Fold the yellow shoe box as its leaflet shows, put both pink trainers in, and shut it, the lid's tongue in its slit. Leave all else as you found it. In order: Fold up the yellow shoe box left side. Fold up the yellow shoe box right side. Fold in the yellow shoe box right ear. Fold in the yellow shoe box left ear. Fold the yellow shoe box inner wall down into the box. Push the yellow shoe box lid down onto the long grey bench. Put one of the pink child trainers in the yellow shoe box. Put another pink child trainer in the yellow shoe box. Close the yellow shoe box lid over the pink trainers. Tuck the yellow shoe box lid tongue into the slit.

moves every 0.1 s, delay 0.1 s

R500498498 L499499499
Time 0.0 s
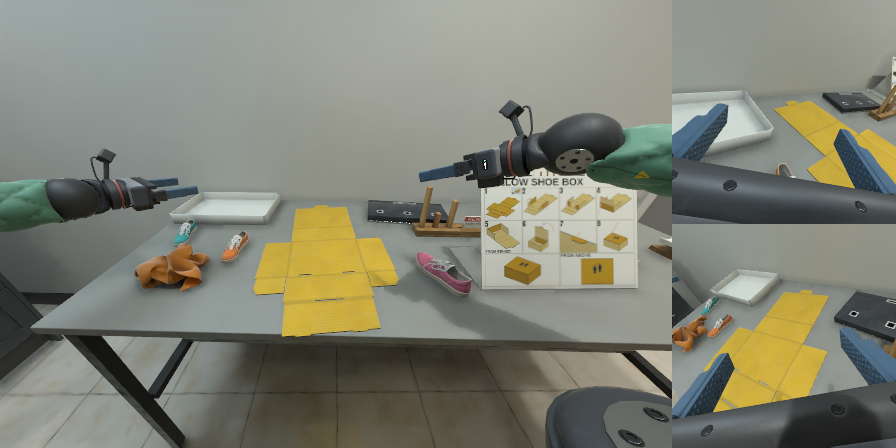C529 R555538379438540568576507565110e686532263 L395554406559515579580499440110e315523247 E478529

R500497499 L499498499
R500495499e500497507 L500495498e501498504
R499491499e500493507 L500491498e500494503
R499487498e500489506 L499487498e501490504
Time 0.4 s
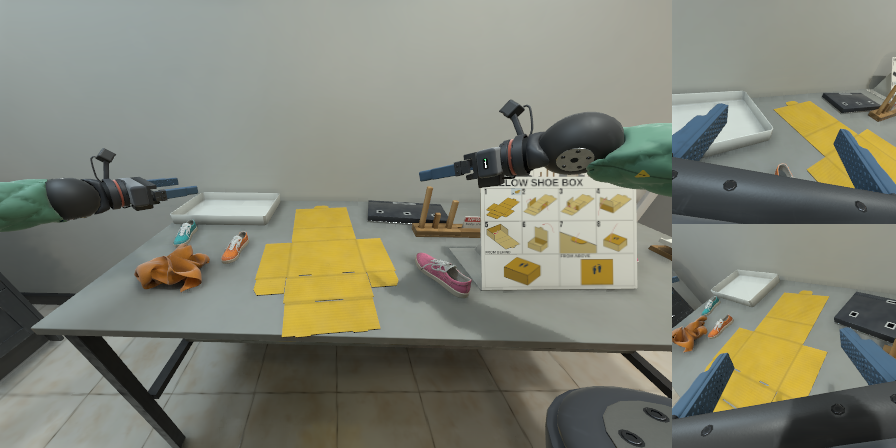C529 R555538379438540568576507565110e686533263 L395554406559515579580499440110e315523247 E478529

R500485498e500486506 L499484499e501487504
R500481498e500482506 L500480499e501483504
R500477498e500480507 L500478499e501480504
R500474499e500480508 L499475498e501477503
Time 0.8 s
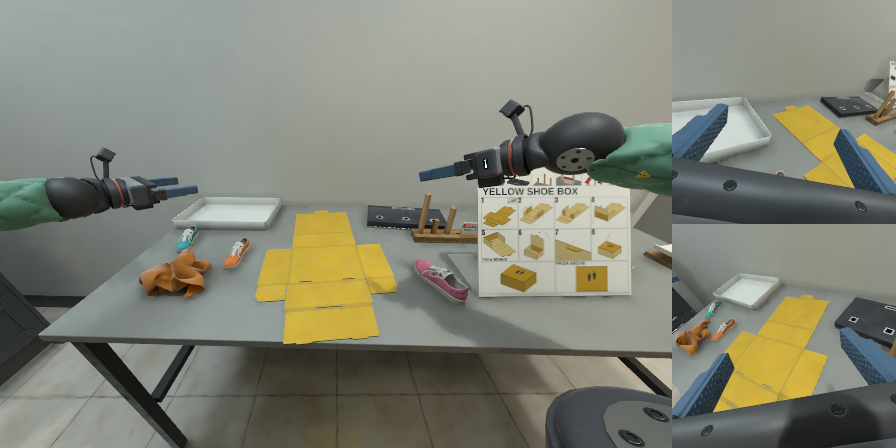C529 R555538379438540568576507565110e686533262 L395554406559515579580499440110e315524247 E478529

R499472499e500479508 L499472498e502475503
R499476498e500481508 L499476498e502478504
R500477498e500481507 L500477499e501480504
R500477499e500479506 L500477499e501480504
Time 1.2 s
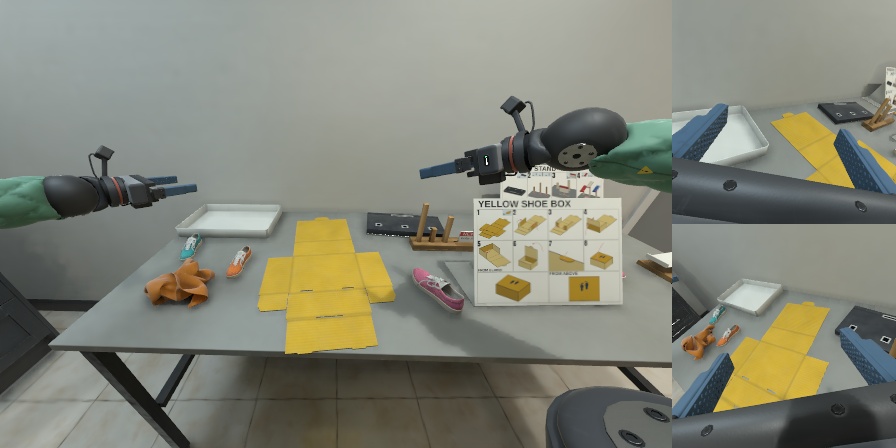C529 R555536379438540568576507565110e686533263 L395553405559515579580499440110e315522247 E478529

R499478499e500480507 L499479499e501481504
R499480498e500481507 L499480498e501482504
R500479498e500481506 L499478498e501481504
R500479498e500481506 L499479498e501481504
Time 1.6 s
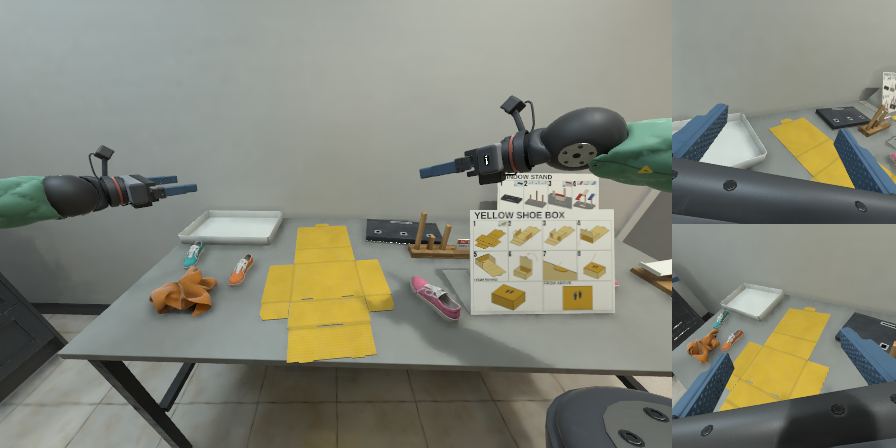C529 R555536379438540568576507565110e686533263 L395553405559515579580499440110e315522247 E478529

R500479498e500481507 L500479499e501481504
R499478498e500481508 L500479499e501481505
R499477499e500480508 L499478499e501480504
R500479499e500480507 L499478498e501481504
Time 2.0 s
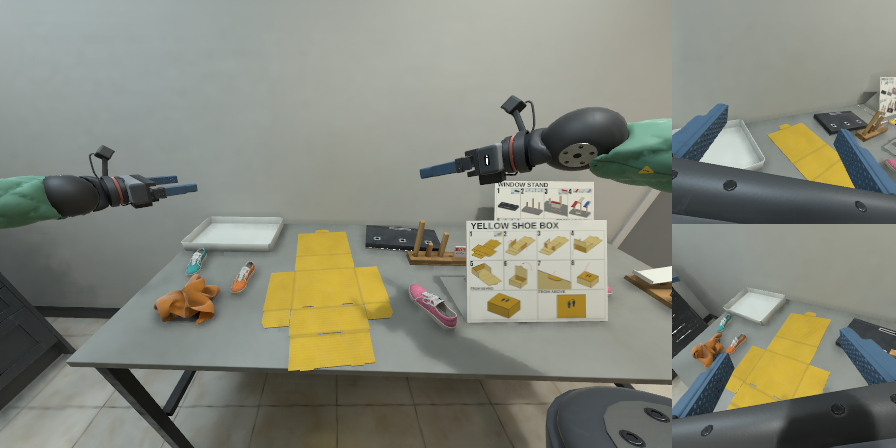C529 R555536379438540568576507565110e686533263 L395553406559515579580499440110e315522247 E478529

R500479498e500480506 L499479498e500482504
R499477498e500479507 L500478498e501480504
R499477498e500481508 L500478498e501480504
R500478498e500481507 L499478498e501480504
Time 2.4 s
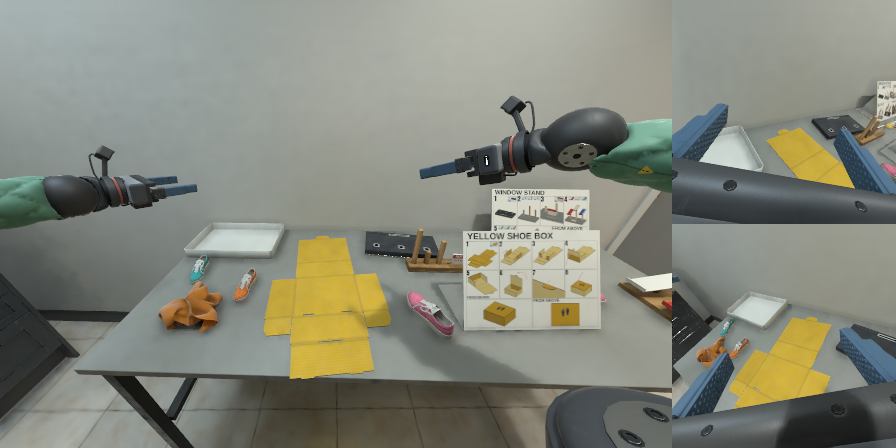C529 R555536379438540568576507565110e686533263 L395553405559515579580499440110e315522247 E478529

R500477498e500480507 L499477499e501480504
R500478498e500480507 L499478499e501480505
R499478498e500480508 L500478498e501480504
R499478499e500480508 L500478498e501481504
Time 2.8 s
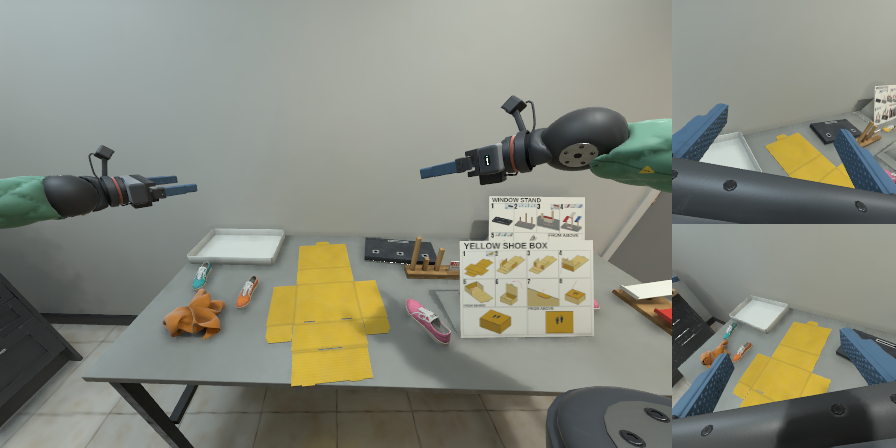C529 R555536379438540568576507565110e686533262 L395553405559515579580499440110e315522247 E478529

R500479499e500481508 L499479498e501482504
R500479498e500482507 L499480498e501481504
R499479498e500481507 L499479498e501481505
R499480498e500481508 L500480498e501482505
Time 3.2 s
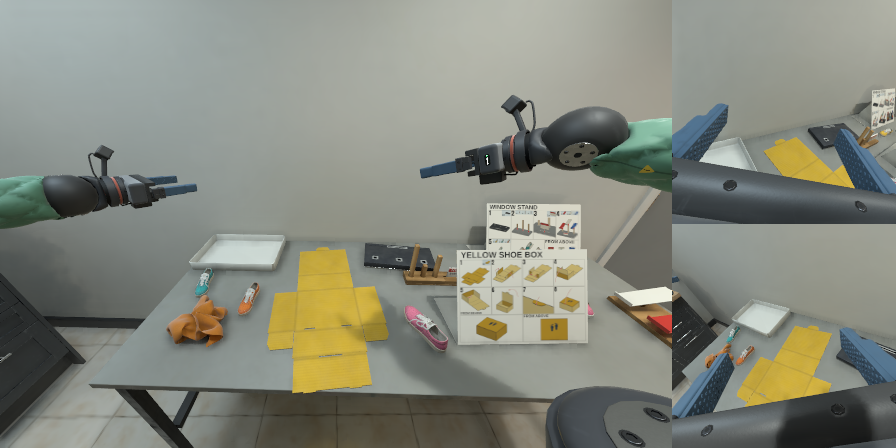C529 R555536379438540568576507565110e686533262 L395553405559515579580499440110e315522246 E478529

R500479498e500481507 L499479499e501482505
R500479498e500481507 L499479499e501482505
R500479498e500482508 L499479498e501481505
R499478498e500481508 L500478498e501480504
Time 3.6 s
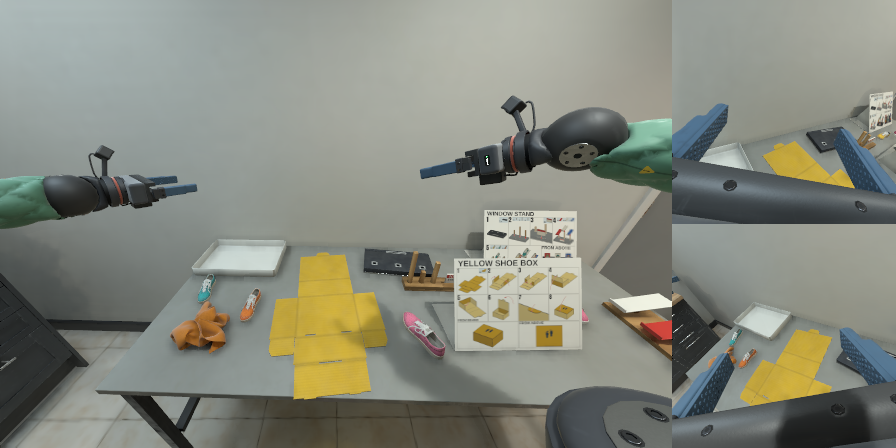C529 R555536379438540568576507565110e686533262 L395553405559515579580499440110e315522246 E478529

R499479498e500481508 L500479498e501482505
R500480498e500482508 L499480498e501482505
R500478498e500481508 L499479498e501481505
R500479498e500480508 L499480498e501481505
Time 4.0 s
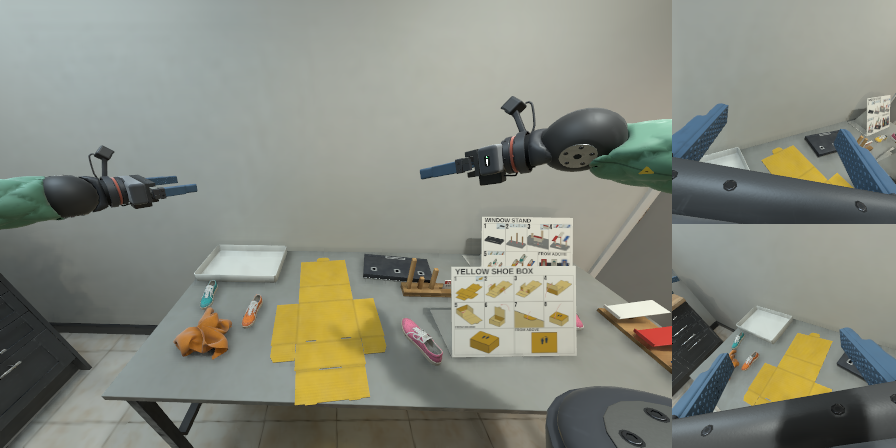C529 R555536379438540568576507565110e686533262 L395553405559515579580499440110e315523246 E478529

R499482498e500479507 L499482498e500483505
R499486498e500483507 L499486498e500488505
R500490498e500490508 L500490498e501492505
R500493498e500496508 L500494498e501496505
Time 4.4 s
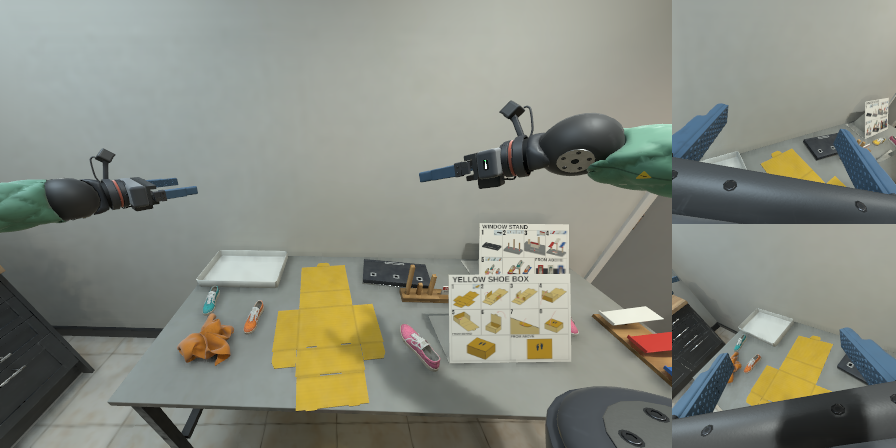C529 R555538379438540568576507565110e686532262 L395554405559515579580499440110e315523246 E478529

Le501499505
hold
hold
L499498498
B499499495
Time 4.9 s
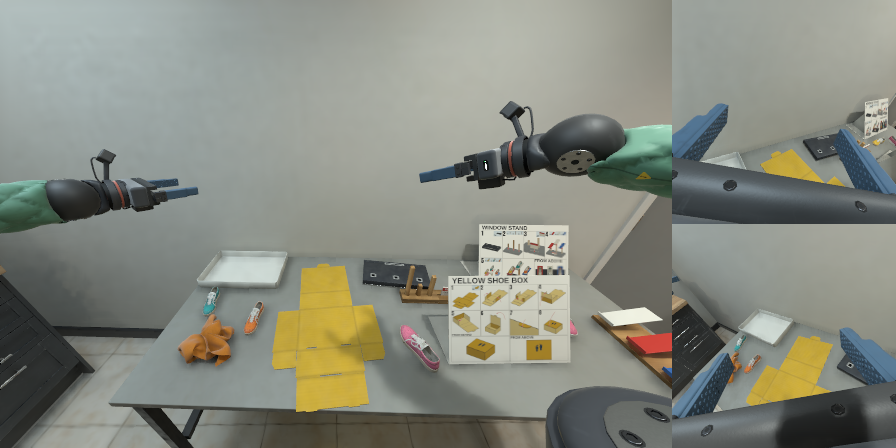C529 R555538379438540568576507565110e686532261 L395555405559515579580499440110e314523246 E478529

B496496484
B492493470
B488490458
B485488448
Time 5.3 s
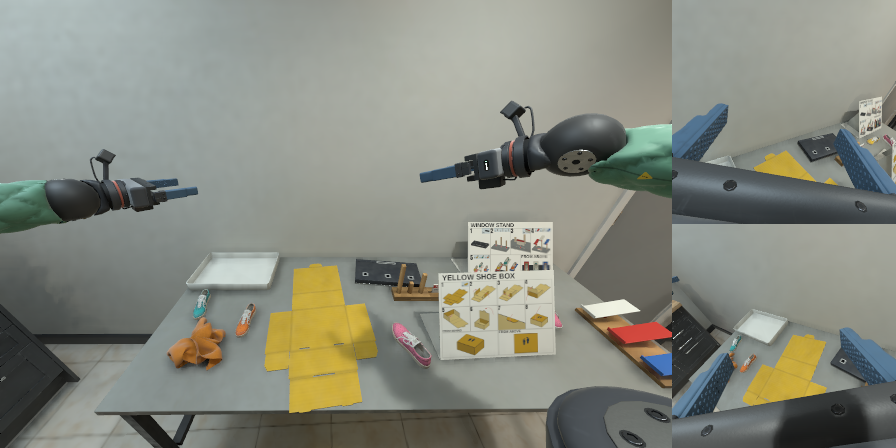C529 R555538378438541568576507565110e688532260 L395555405559515579580498440110e316523246 E478529

R505499498 B483486439
B480484430
B479483426
B479483425
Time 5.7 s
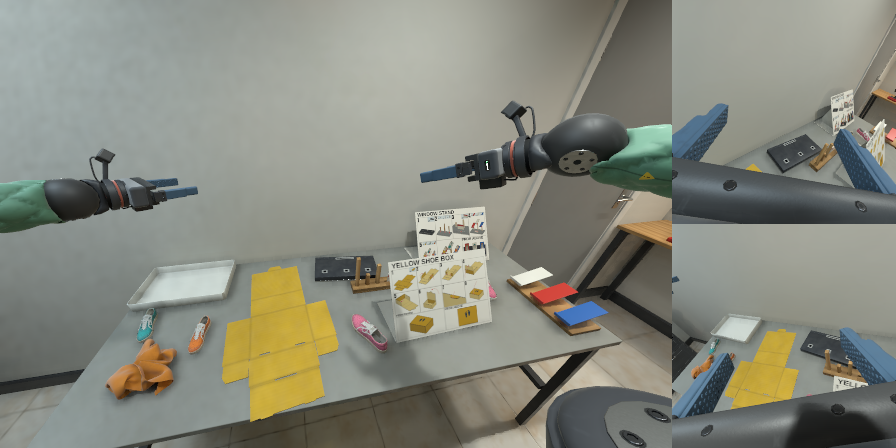C529 R555538378438540568576507565110e686532260 L395555405559515579580499440110e315523246 E478529

B480483427
B480484429
B482486438
B485487444
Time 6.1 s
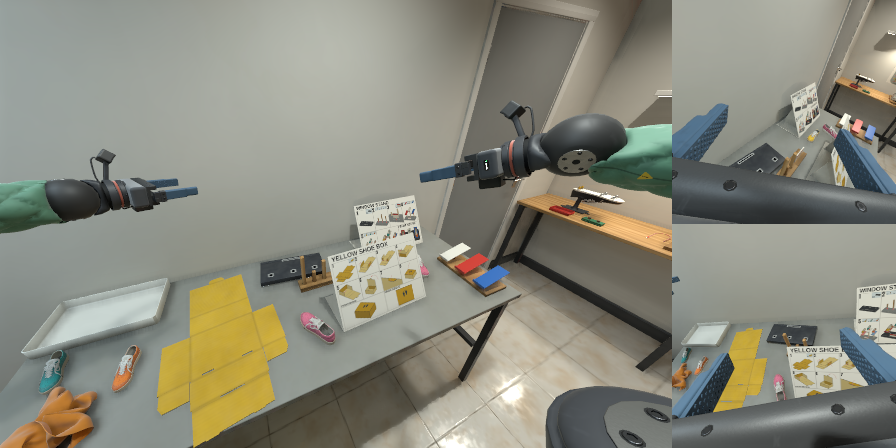C529 R555538378438540568576508565110e685532261 L395554405559515579580499440110e314523246 E478529

B488490457
B492493470
B496496483
hold
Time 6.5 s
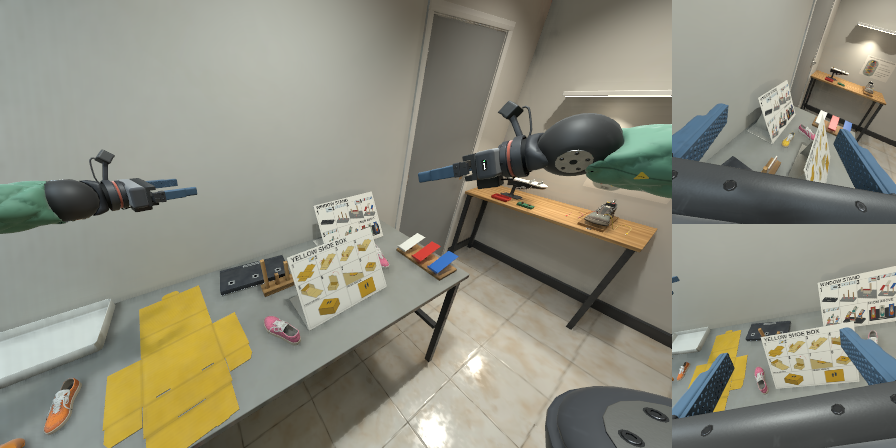C529 R554538379438540568576507565110e685532263 L394555405559515579580499440110e313523247 E478529

hold
hold
hold
hold
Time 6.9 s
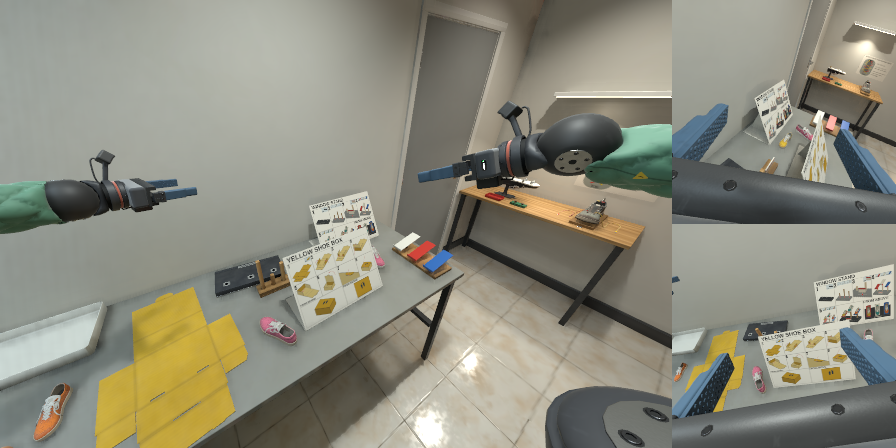C529 R555538379438540568576507565110e686532262 L394555405559515579580498440110e315523246 E478529

hold
hold
hold
hold
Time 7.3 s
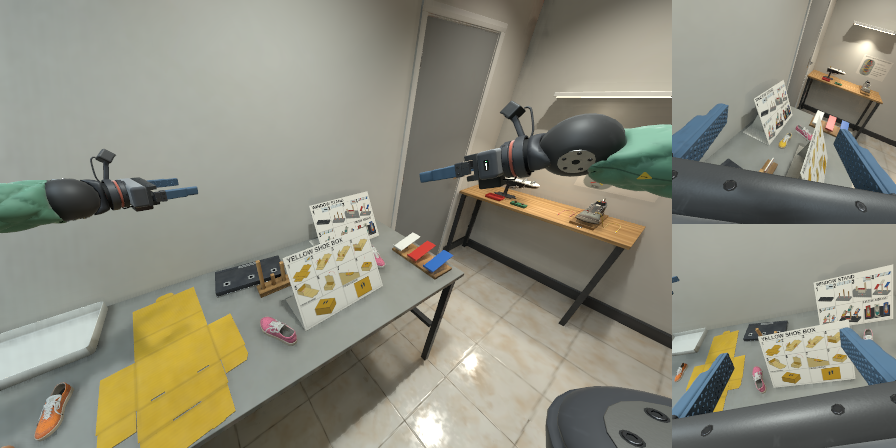C529 R555538379438540568576507565110e686532262 L395554405559515579580499440110e314523247 E478529

hold
E508503
E532511
E565523
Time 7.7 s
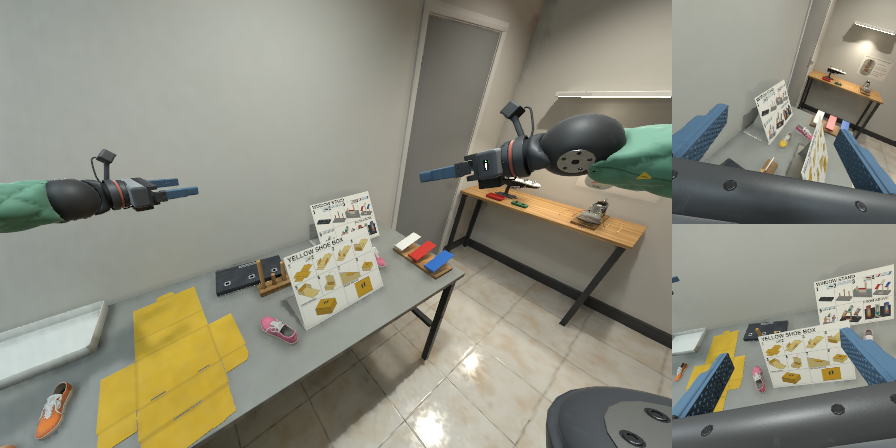C529 R556538378439540568576507564110e686532260 L396555406560515579580499440110e315523247 E478530

E597534
E617541
E621542
E606537
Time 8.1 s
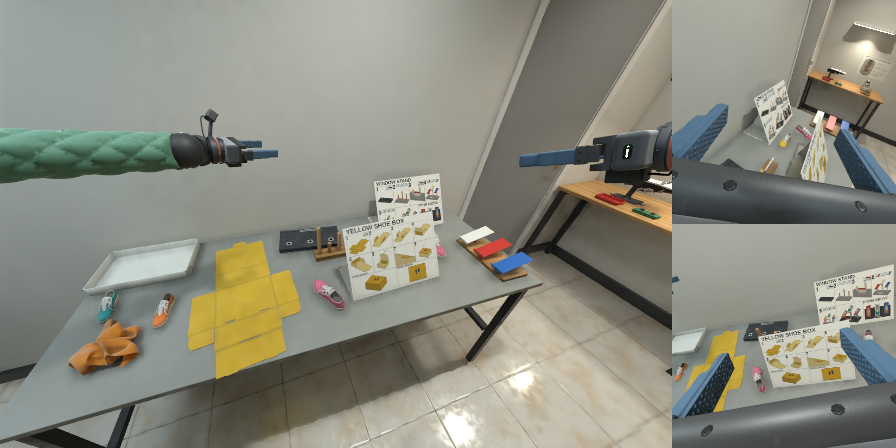C536 R603536350466540585594507534110e684530195 L462552431583515553554499416110e331521311 E498537

E574526
hold
hold
hold
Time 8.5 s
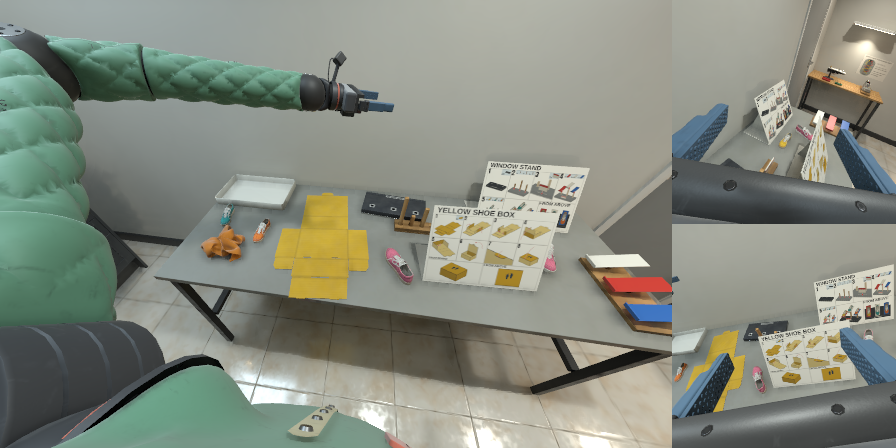C544 R639534305500540592600507497110e657528130 L538550432597515519519499402110e371519368 E520544

hold
hold
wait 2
R492519517497500500491 L486513498496504501493
R486541536495499500482 L473528497493509503486
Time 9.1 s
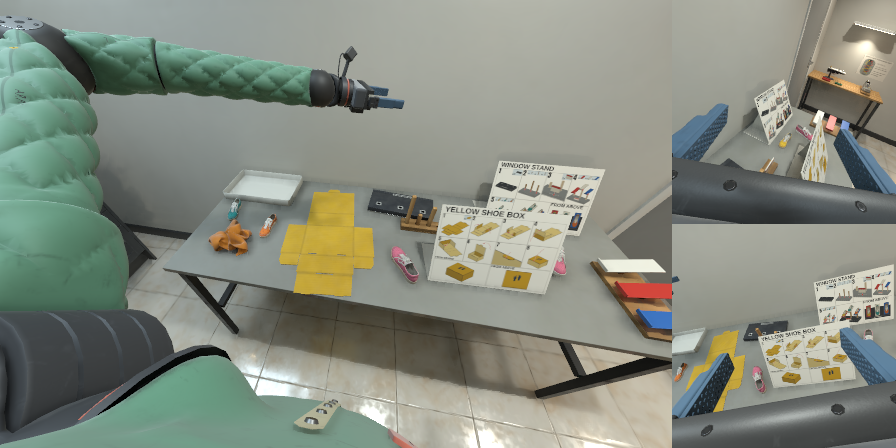C544 R640534302501540592600507495110e655528127 L541550431597515517517499402110e374519371 E521545

R483551546494499501500 L467535499491510504500
R484550545493500501491 L468536499491510505489e496499497
R483547541493500500500 L469534497492508506500e491511498
R479547540494499500492 L466534496492505507493e488518498
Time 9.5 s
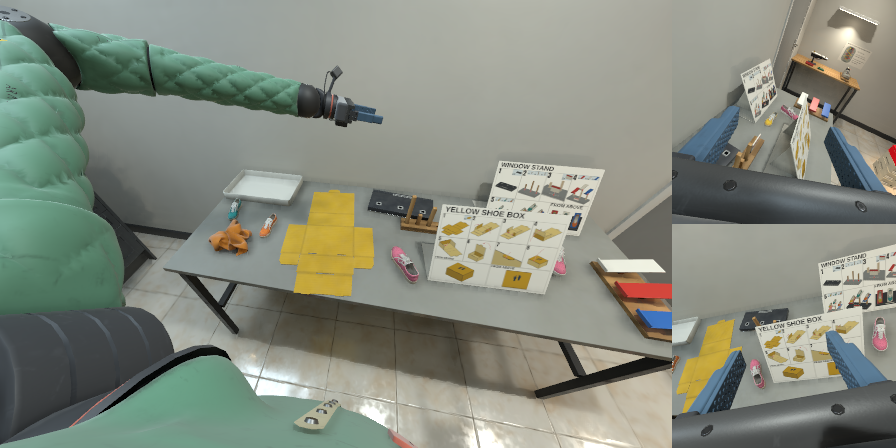C544 R635554320500548588600508496083e674537152 L530564431598521502505488401088e371516368 E521545

R476543538494499500500 L467532496492503508500e488517497
R473542537494499500493 L467533497493501509493e491516498
R470541538494500500500 L468534499493499510500e490516497
R467541539494500500493e508558583 L467534500493497512492e490513496
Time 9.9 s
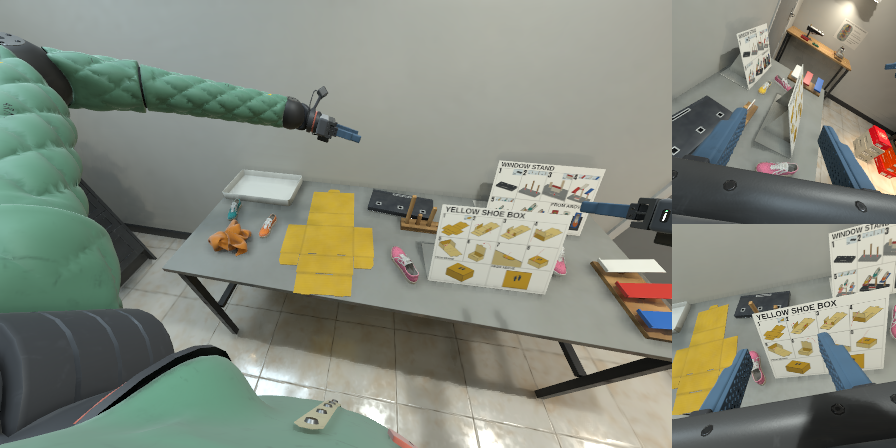C544 R625574337498556583600508497068e687559182 L516580429594532494502476403074e363523364 E521545

R463539538494500500500 L468535500494496513500e491511496
R459537535494499500493 L468535500494495513493e492510496
R455536534494499500500 L467536499494493513500e492512496
R453534533494499500494 L467535500495492513493e490515495
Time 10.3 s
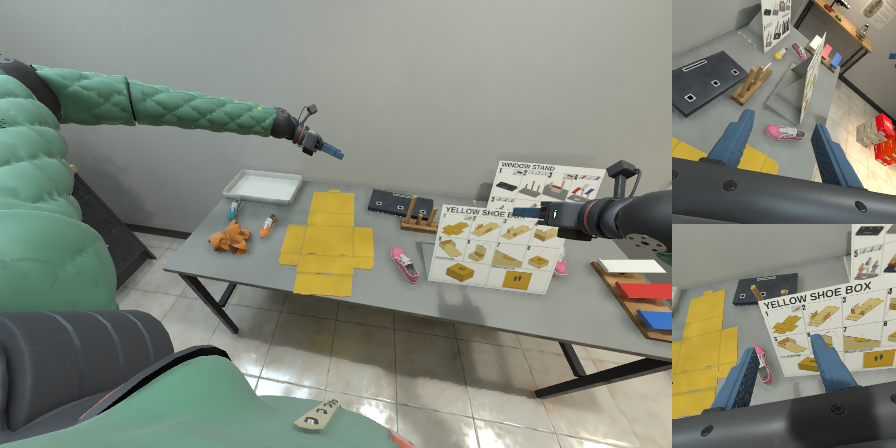C545 R610592354497564577600508497054e688581215 L502596429587548495513468406059e357528360 E521544

R452531532494500500500 L467533500495491512500e492514496
R452531531494500500494 L467534500495489511493e490514494
R452531531495499500500 L468534500496487510500e492516495
R451532532495499501495 L468534501497486510492e491518494
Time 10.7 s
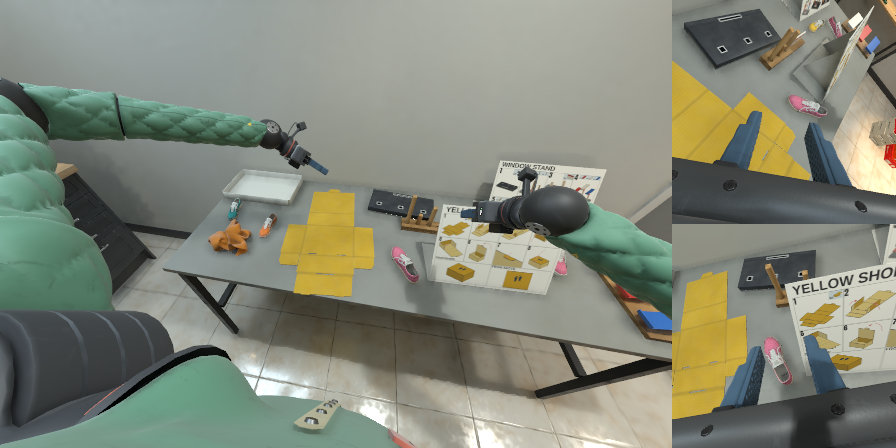C545 R590607369497571571600508497042e680599246 L488612430578563502532464412045e350535355 E521545

R452531531495500501500 L468534501497485510500e490519493
R452530531494500500494 L469534501497483509493e492518494
R451532531494499500500 L468534501497482509500e491520493
R452532531495499501494 L467534501498482509493e493522494
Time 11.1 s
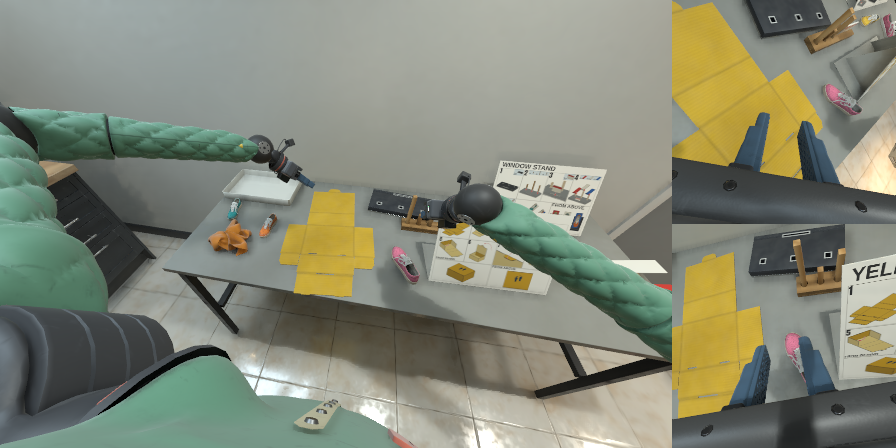C545 R568621384496576564600509497031e665611271 L474627431566573515555466424030e344542349 E521544

R453530531495500501500 L468533501498481508500e494522495
R453530531495500500494 L468533500498481508493e498516498
R453530530495499500500 L468532500498482509500
R453532530495499501494 L467533501498482509493
